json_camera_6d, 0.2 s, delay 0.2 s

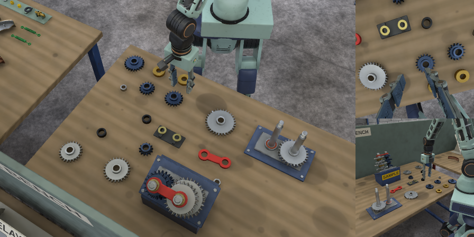R 14 -122 1252, 1 53 85, -85 -43 28, 50. Base. Camera 1131, 0 -52 -85
{"arm": {"position": [0.014, -0.122, 1.252], "rotation": [-0.519, 0.729, -0.446, -0.854, -0.435, 0.284], "gripper": 0.050}, "base": [0.000, 0.000, 0.000]}

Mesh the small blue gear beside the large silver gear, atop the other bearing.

{"arm": {"position": [-0.064, -0.140, 1.310], "rotation": [-0.514, 0.728, -0.454, -0.858, -0.434, 0.276], "gripper": 0.050}, "base": [0.000, 0.000, 0.000]}
